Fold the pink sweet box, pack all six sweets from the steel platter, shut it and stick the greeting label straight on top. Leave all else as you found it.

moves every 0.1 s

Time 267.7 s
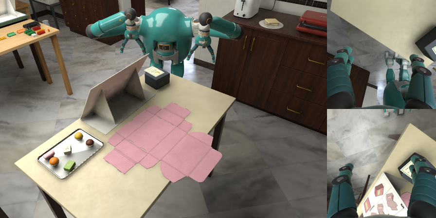C540 R451680613500600500599500490126t500425646i512574647m488574647e388656632 L556673578500600500400500509126t500575645i512426647m488426647e612649614

hold
R500498500 L500498500
R500492500e501493501 L500492500e500491502
R500484500e501486502 L500484501e500484502
R500478501499500500500e501479503 L500478501499500500500e499479503
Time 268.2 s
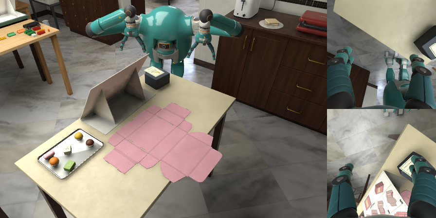C540 R451675613500600500599500490126t500425646i512574647m488574647e388653632 L556668578500600499400500509126t500575645i512426647m488426647e612645614

R500476501e502479502 L500476500e498479502
R500477500e502479502 L500476500e498480501
R500479500e501478503 L500478500e499479502
R500479500e501478503 L500479500e499478503
R500478500e501479503 L500478500e499479503
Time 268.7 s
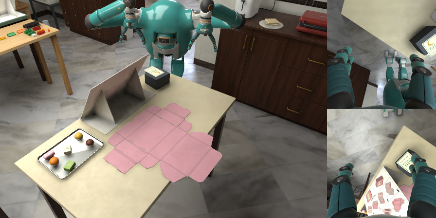C540 R451662614500600499599500490126t500425646i512574647m488574647e389641634 L556655578500600499400500509126t500575645i512426647m488426647e611633615

R500479500e501480503 L500479500e499480502
R500479500e501479504 L500479500e499479503
R500479500e501478504 L500479500499500500500e499477503
R500479500e501477505 L500479500e499478504
R500480500e501479505 L500480500500500500500e498479503
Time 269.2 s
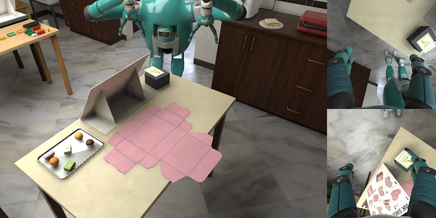C540 R451650614500600499599500490126t500425646i512574647m488574647e390629636 L556643578500600498400500509126t500575645i512426647m488426647e610621617

R500484500e501481506 L500485500501500500500e498481504
R500492499e500486506 L500492499e499485504
R500500499501500500500 L499500499501500500500
L500503499
hold
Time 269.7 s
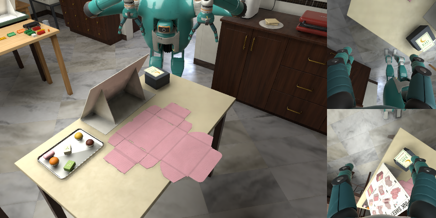C540 R451648613500600501599500490126t500425646i512574647m488574647e390624638 L556641577500600500400500509126t500575645i512426647m488426647e609616618

hold
hold
hold
Lt500505497i500495497m500495497
Lt500515491i500485492m500485492
Lt500523484i500477486m500477486
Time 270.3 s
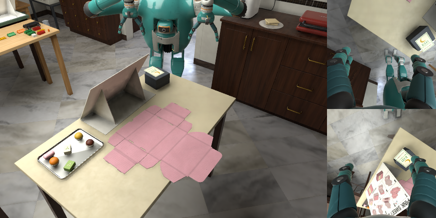C540 R451648613500600500599500490126t500425646i512574647m488574647e390623638 L556640577500600500400500509126t500580643i512421644m488421644e609615618

Lt500522483i500477485m500477485
hold
Li500492493m500492493
hold
hold
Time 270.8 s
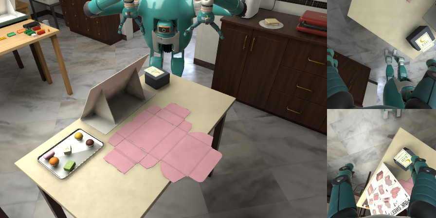C540 R451648613500600500599500490126t500425646i512574647m488574647e390623638 L556640578500600500400500509126t500602626i512400630m488400630e609615618

hold
Rt500494497i500506497m500506497
Rt500485491i500516492m500516492
Rt500478484i500524486m500524486
Rt500479483i500523485m500523485
Rt500486487i500515488m500515488
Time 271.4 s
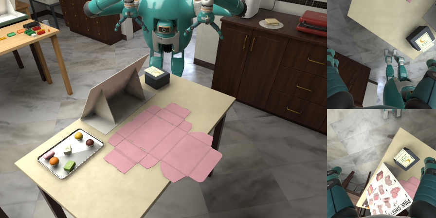C540 R451647613500600500599500490126t500405632i512595635m488595635e390623638 L556640578500600500400500509126t500602626i512400630m488400630e609615618

hold
Ri500503497m500503497
Rt500498499
hold
B500501500
B500503499
B501505498
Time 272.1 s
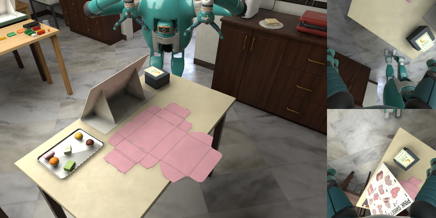C540 R451647613500600500599500490126t500398625i512603628m488603628e390623638 L557640577500600500400500509126t500602626i512400630m488400630e610615618

B501507497
B501509496
B501511496
B502512495
B502514495
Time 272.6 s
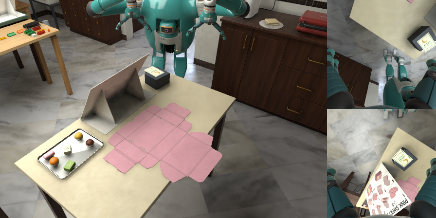C540 R455647613500600500599500488126t500398625i512603628m488603628e394623638 L559640576500600500401500510126t500602626i512400630m488400630e614615615

B502516494
B502518493
B502519492
B503521492
B503523491
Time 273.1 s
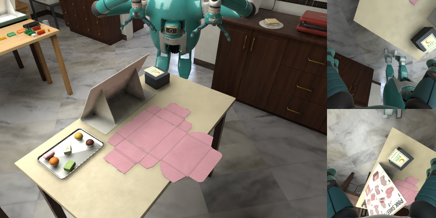C540 R462647612500600500599500486126t500398625i512603628m488603628e403623639 L566640572500600500401500513126t500602626i512400630m488400630e621615610

B503524490
B503526490
B504528490
B504529489
B504530488
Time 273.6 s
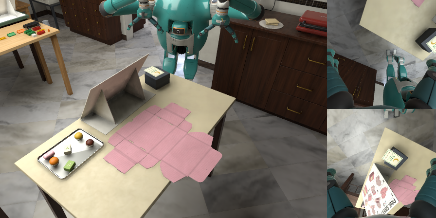C540 R473647611500600500598500482126t500398625i512603628m488603628e414623640 L575640566500600500401500517126t500602626i512400630m488400630e631615602

B504531488
B504532487
B505533487
B505535486
B505536486
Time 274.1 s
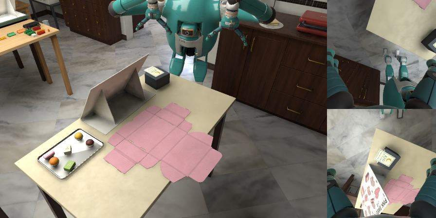C540 R486647608500600500597500477126t500398625i512603628m488603628e429623640 L586640559500600500402500522126t500602626i512400630m488400630e644615592

B505536486
B505537486
B505538485
B505538485
B505539485
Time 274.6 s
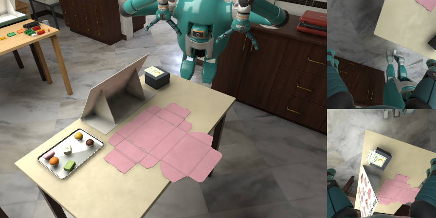C540 R501647605500600500596500471126t500398625i512603628m488603628e445623640 L597640550500600500404500527126t500602626i512400630m488400630e657615580

B505539485
B505540484
B505540484
B506540484
B506540485
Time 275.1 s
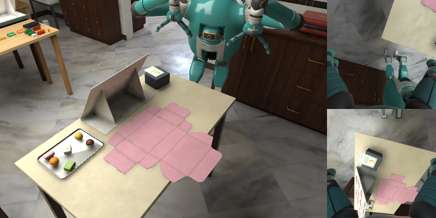C540 R516647600500600500594500466126t500398625i512603628m488603628e463623639 L609640539500600500406500533126t500602626i512400630m488400630e671615566

B505540485
B505540484
B505540484
B506540484
B506539485
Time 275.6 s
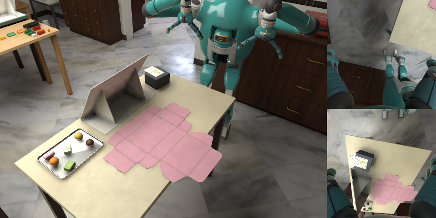C540 R531647594500600500592500460126t500398625i512603628m488603628e480623636 L621640528500600500408500539126t500602626i512400630m488400630e683615551

B505538485
B505538485
B505537485
B505537486
B505536487
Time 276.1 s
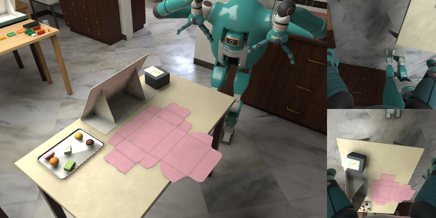C540 R545647588500600500589500455126t500398625i512603628m488603628e497623633 L631640517500600500410500544126t500602626i512400630m488400630e695615536

B504535487
B504533486
B504532487
B504532488
B504531488
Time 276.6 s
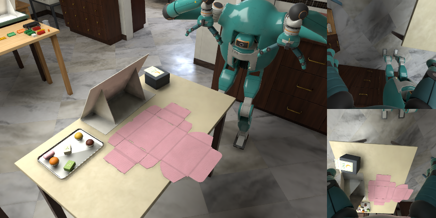C540 R557647582500600500587500450126t500398625i512603628m488603628e511623629 L639640507500600500412500548126t500602626i512400630m488400630e704615522

B504529488
R500500500 B504527489
B504526490
B503525491
B503523491
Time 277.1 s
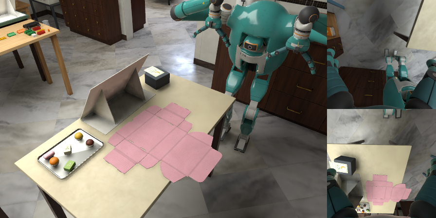C540 R567647576500600500585500447126t500398625i512603628m488603628e523623625 L645640498500600500415500552126t500602626i512400630m488400630e711615511

B503521491
B503520492
B502519493
B502517494
B502515494
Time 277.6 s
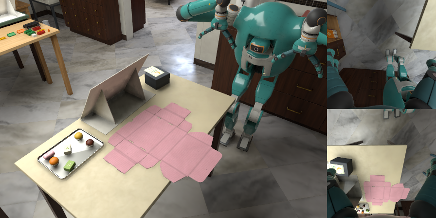C540 R573647572500600500583500445126t500398625i512603628m488603628e531623622 L649640492500600500416500554126t500602626i512400630m488400630e716615502

B502513495
B501511496
B501509497
B501507497
B501505498
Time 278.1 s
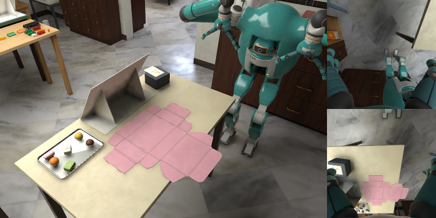C540 R577647570500600500582500443126t500398625i512603628m488603628e535623620 L652640488500600500417500556126t500602626i512400630m488400630e718615498

B500503498
hold
B500501499
B500503497
B500505493
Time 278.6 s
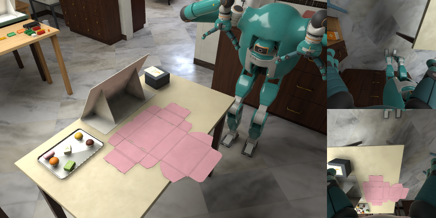C540 R577647570500600500582500443126t500398625i512603628m488603628e536623621 L652640487500600500417500556126t500602626i512400630m488400630e718615497

B500507490
B500510487
B500512483
B500514480
B501516478
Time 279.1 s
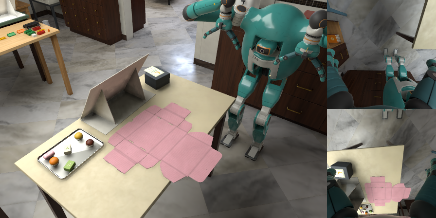C540 R579647572500600500579500438126t500398625i512603628m488603628e541623625 L649640485500600500421500561126t500602626i512400630m488400630e715615491

B501517475
B501519472
B500522470
B500524467
B501525464
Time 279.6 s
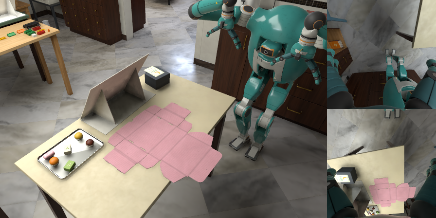C540 R583647576500600500571500430126t500398625i512603628m488603628e550623633 L643640482500600500428500569126t500602626i512400630m488400630e709615480

B501526462
B501528460
B501530458
B501532455
B502533453
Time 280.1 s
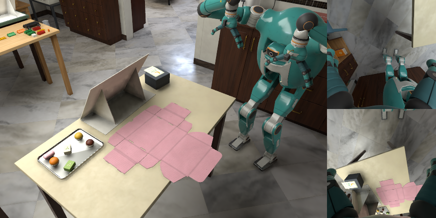C540 R588647580500600500561500421126t500398625i512603628m488603628e566623642 L634640479500600500438500579126t500602626i512400630m488400630e699615467

B502534452
B502535451
B501536449
B501536448
B502537447
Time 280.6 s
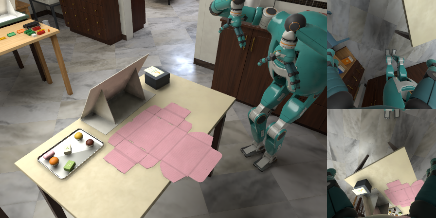C540 R596647584500600500545500410126t500398625i512603628m488603628e586623650 L622640476500600500454500589126t500602626i512400630m488400630e683615452

B502539445
B502539444
B502539444
B502540444
B502540444
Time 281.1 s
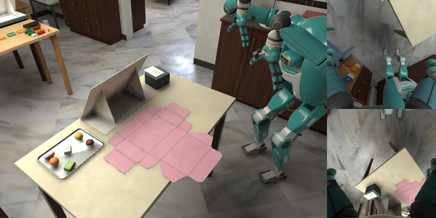C540 R606647588500600500523500403126t500398625i512603628m488603628e610623654 L607640477500600500476500597126t500602626i512400630m488400630e662615440

B502540443
B502540443
B502540444
B502539445
B502539445
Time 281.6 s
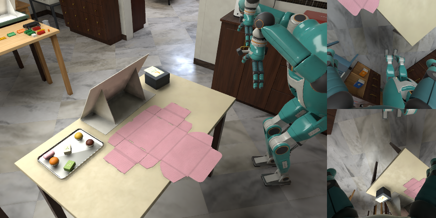C540 R617647589500600500501500400126t500398625i512603628m488603628e634623652 L593640480500600500498500600126t500602626i512400630m488400630e639615432

B502538445
B502538446
B502537448
B502536449
B502535450
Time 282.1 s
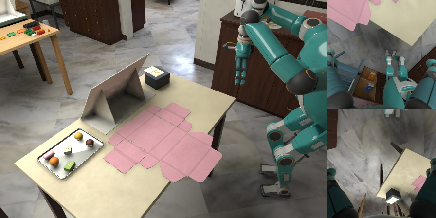C540 R626647588500600500481500402126t500398625i512603628m488603628e656623646 L581640486500600500518500598126t500602626i512400630m488400630e616615430

B501534452
B501532454
B501531455
B501530457
B501529460
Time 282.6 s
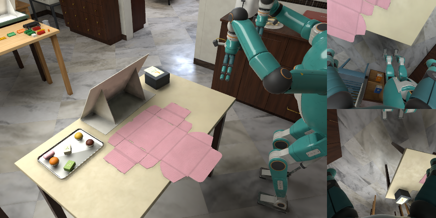C540 R634647585500600500464500407126t500398625i512603628m488603628e674623638 L572640493500600500535500594126t500602626i512400630m488400630e597615431

B501527462
B501525465
B501523467
B501521470
B501519472
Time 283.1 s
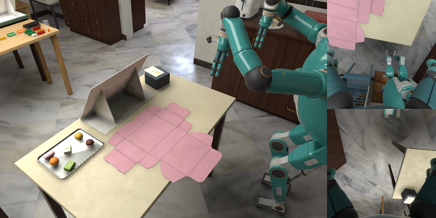C540 R640647582500600500452500412126t500398625i512603628m488603628e686623629 L565640500500600500547500588126t500602626i512400630m488400630e582615435

B500518475
B500516478
B500513481
B500511484
B500509487
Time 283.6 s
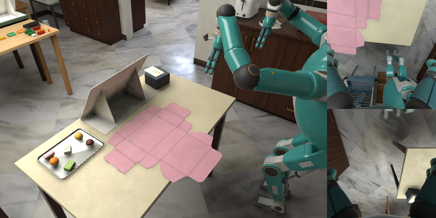C540 R643647580500600500445500417126t500398625i512603628m488603628e693623623 L562640504500600500554500584126t500602626i512400630m488400630e574615438

B500507490
B500505493
B500503496
hold
B500502500
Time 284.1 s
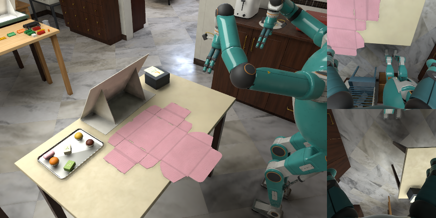C540 R644647580500600500443500418126t500398625i512603628m488603628e695623621 L561640505500600500556500583126t500602626i512400630m488400630e571615439

B501504500
B501507499
B501510499
B501512500
B501514500
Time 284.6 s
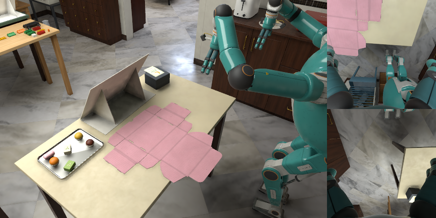C540 R642647577500600500443500418126t500398625i512603628m488603628e692623618 L559640503500600500556500583126t500602626i512400630m488400630e568615436

B501516499
B501519499
B501521499
B502523499
B502525498
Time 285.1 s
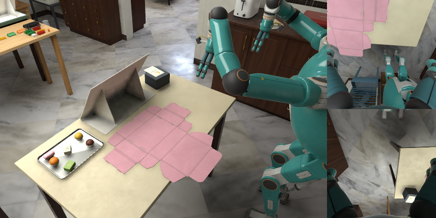C540 R635647568500600500442500418126t500398625i512603628m488603628e686623610 L552640494500600500556500583126t500602626i512400630m488400630e562615428

B502527498
B502528499
B502530499
B502531498
B503533498
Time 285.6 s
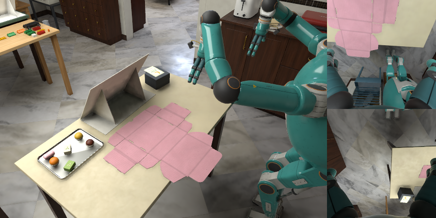C540 R626647556500600500442500419126t500398625i512603628m488603628e677623597 L542640483500600500557500582126t500602626i512400630m488400630e551615416

B503534498
B503536498
B502537498
B502537498
B503538498
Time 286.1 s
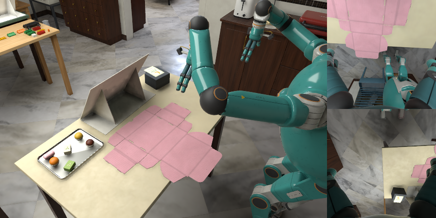C540 R615647543500600500441500419126t500398625i512603628m488603628e665623582 L531640470500600500558500582126t500602626i512400630m488400630e538615402

B503539498
B503539498
B503539498
B503540498
B503540498
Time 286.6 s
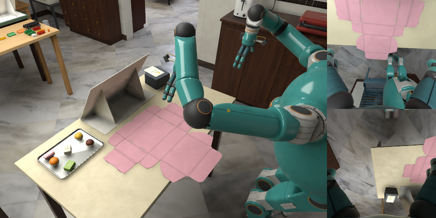C540 R601647525500600500441500420126t500398625i512603628m488603628e652623565 L516640453500600500558500581126t500602626i512400630m488400630e524615386

B503539498
B503539498
B503539498
B503538498
B503537498
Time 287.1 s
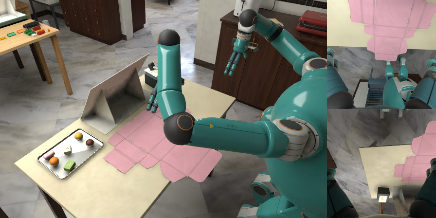C540 R587647509500600500440500420126t500398625i512603628m488603628e639623549 L502640437500600500559500581126t500602626i512400630m488400630e510615371

B502536498
B502535498
B503534499
B503533499
B502532498
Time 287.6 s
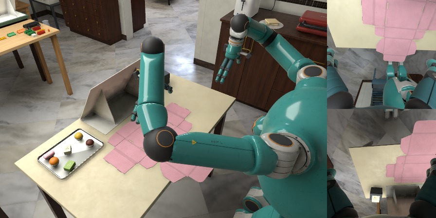C540 R575647495500600500440500420126t500398625i512603628m488603628e628623534 L490640423500600500559500580126t500602626i512400630m488400630e497615357

B502530498
B502528499
B502526499
B502524498
B502523499
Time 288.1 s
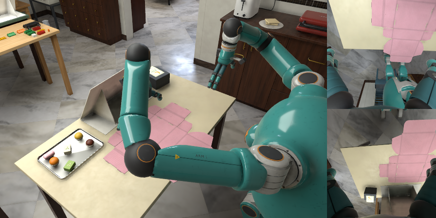C540 R566647483500600500439500421126t500398625i512603628m488603628e619623522 L480640413500600500560500580126t500602626i512400630m488400630e487615346

B501521499
B501518499
B501516499
B501514499
B501511499
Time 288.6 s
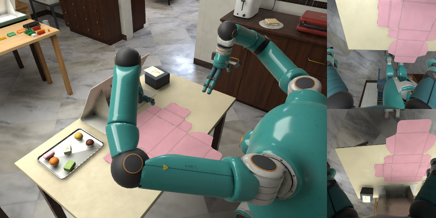C540 R560647476500600500439500421126t500398625i512603628m488603628e613623515 L474640406500600500560500580126t500602626i512400630m488400630e480615339

B501509500
B501506500
B500504500
hold
hold
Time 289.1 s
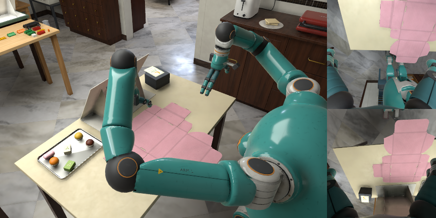C540 R558647474500600500439500421126t500398625i512603628m488603628e611623513 L471640404500600500560500580126t500602626i512400630m488400630e478615337

hold
hold
hold
hold
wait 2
R499502501499501501500
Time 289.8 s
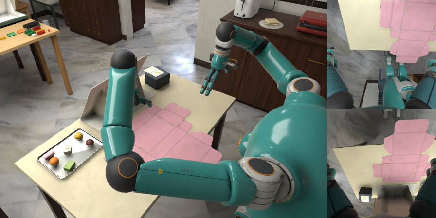C540 R558647474500600500439500421126t500398625i512603628m488603628e611623513 L472640404500600500560500580126t500602626i512400630m488400630e478615337

R497505501499502502500
R496507501498503503500
R494509502497505504500
R493511504497506505500e507511502
R492513504497507506500e509514503
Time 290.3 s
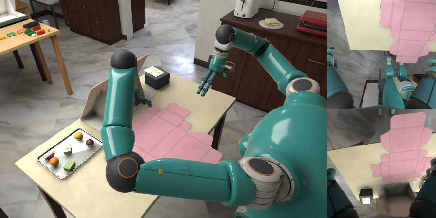C540 R555652475494600496433493426126t500398625i512603628m488603628e614627514 L472640403500600500560500580126t500602626i512400630m488400630e478615337

R491515505496508507500e512515503
R490517507495509508500e514515502
R490517508496510509500e517516502
R490518509496510510500e519518502
R489519511496511510500e521519502
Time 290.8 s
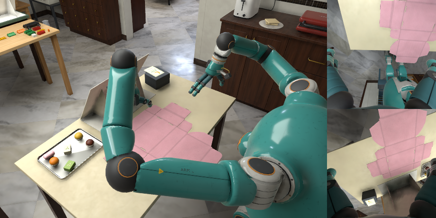C540 R550660478479598492425479438126t500398625i512603628m488603628e622636515 L472640404500600500560500580126t500602626i512400630m488400630e478615337

R489519514496512511500e524517501
R490518515496512512500e525516499
R492518516497512512500e526516498
R494518518498513512500e528514497
R496517519499512512500e531513497
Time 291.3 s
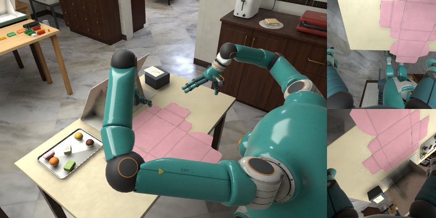C540 R544671487455589494419457460126t500398625i512603628m488603628e636645514 L472640404500600500560500580126t500602626i512400630m488400630e478615337

R498515520499511513500e531511495
R499513520500511513500
R501511519502510513500
R503509518503508513500
R504506518504506514500
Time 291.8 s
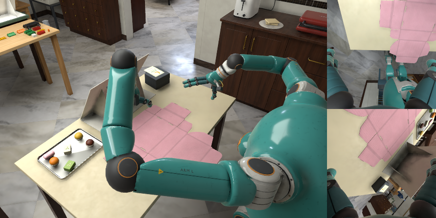C540 R543678498435576505426438474126t500398625i512602628m488602628e652649511 L472640404500600500560500580126t500602626i512400630m488400630e478615337

R503501519507504515500e531497491
R501494521511501517500e529494490
R498485522517497519500e526493490
R496478520523492520500e523491491
R496475514528488519500e519492492
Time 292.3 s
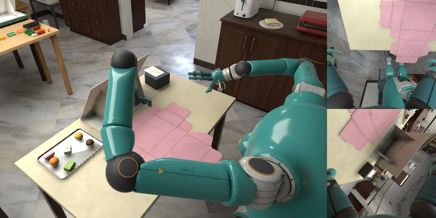C540 R542672509413547518451427453126t500398625i512602628m488602628e667646506 L472640403500600500560500580126t500602626i512400630m488400630e478615337

R497474507530486516500e515492494
R499476500531483513500e512492495
R501481493532481511500e510493495
R504487487531481509500e510494495
R507495482529480506500
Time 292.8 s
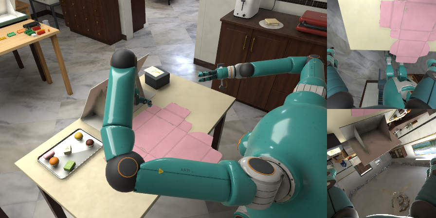C540 R541660509402519507486457411126t500398625i512602628m488602628e674641503 L472640403500600501560500580126t500602626i512400630m488400630e478615337

R509503480528479503500
R512508479526480501500e505492497
R514513479524480500500e506496497
R516518481522481498500e503494498
R517519483520482497500e503493498
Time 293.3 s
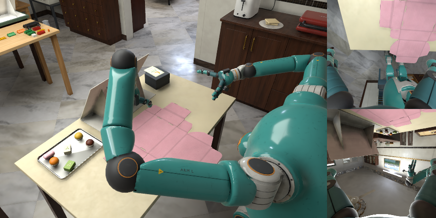C540 R549665496406521474528508404126t500398625i512602628m488602628e676637501 L472640404500600500560500580126t500602626i512400630m488400630e478615337

R517520485517483496500e502494499
R517520488515485496500
R516518490513487496500
R515516492510489496500e502495499
R513514495508491496500e502498499
